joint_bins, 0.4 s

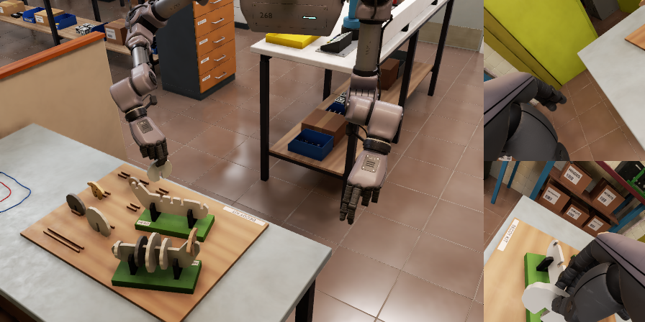R joints -32 57 123 72 -44 -41, 317 -342 190, 4 5 -100, 57 82 6, 3, tips 15 38 124, 21 56 125, 5 54 125, -12 42 56, -28 40 51. L joints -4 0 122 9 -79 -14, 445 240 231, 5 -1 -100, -96 26 -5, 96, tips 15 12 123, 26 -105 124, 5 -106 125, -11 -40 66, -27 -38 60. Torso joints 637. Base. Camera 1378 227 983, -79 -23 -56, -26 96 -3

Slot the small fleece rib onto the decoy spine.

180 99 113 150 48 73 0 128 128 128 128 128 128 128 128 128 128 128 128 128 128 128 128 128 128 128 128 128 255 128 128 128 128 128 128 128 128 128 128 128 128 128 128 128 128 128 128 128
